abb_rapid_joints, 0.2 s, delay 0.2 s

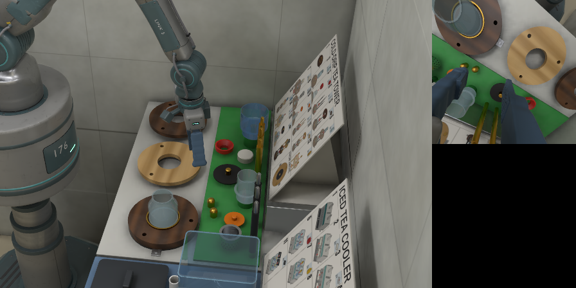R joints -13 38 117 5 22 -26, 510 119 143, 5 5 -100, -56 83 1, 66. Torso joints 238. Base. Camera 1070 -1076 1213, -30 72 -63, 92 40 2
MoveAbsJ [-13.0,37.5,116.7,5.1,22.5,-25.5], vmax, fine, tool0;
g_MoveTo 66.0;
Set_torso [238.2];
Set_base [0.0,0.0,0.0];

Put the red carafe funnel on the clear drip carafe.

MoveAbsJ [-24.0,41.7,112.9,4.1,18.4,-11.5], vmax, fine, tool0;
g_MoveTo 67.9;
Set_base [0.0,0.1,0.0];
